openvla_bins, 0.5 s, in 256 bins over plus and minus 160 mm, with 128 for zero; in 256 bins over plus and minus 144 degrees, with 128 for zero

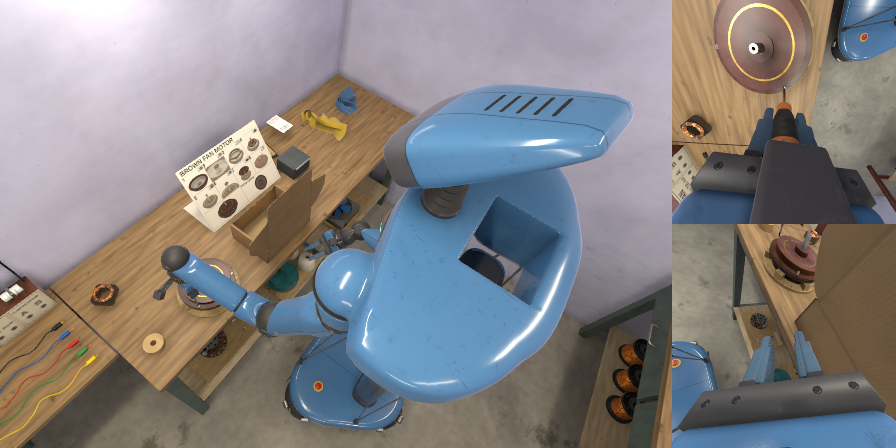R -102 113 1427, -87 40 27, -44 -89 -10, 30. L -476 217 1209, -14 54 83, 71 64 -30, 30. Base. Camera 1380, 11 -55 -83

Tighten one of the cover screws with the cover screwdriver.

128 128 128 128 128 128 82 128 129 127 136 98 82 0 128 128 128
